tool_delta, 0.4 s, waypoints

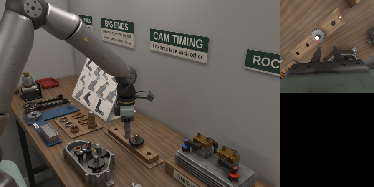R -52 488 817, 0 100 -1, 8 -1 -100, 40. Camera 597, 0 38 93, 100 1 0

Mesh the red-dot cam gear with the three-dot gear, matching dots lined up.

R536467504500500513500
